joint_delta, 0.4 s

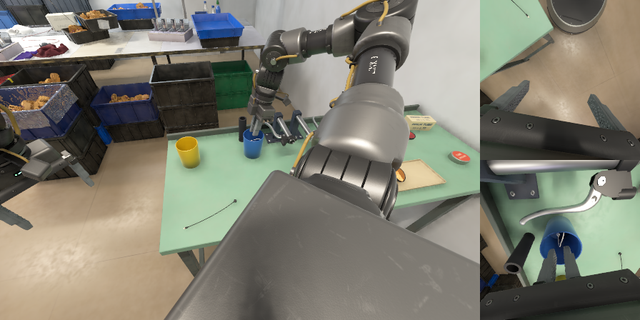R joints -7 108 -10 105 -59 19 54, 377 -585 117, 12 17 -98, -82 57 0, 15. L joints 134 -15 -137 84 -33 47 -165, 527 -35 229, 0 0 -100, 0 100 0, 110. Torso joints 683. Camera 95 -67 579, 38 -57 -73, -83 -56 0

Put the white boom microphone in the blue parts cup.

R640575457559452581545569 L500499500499500500500500
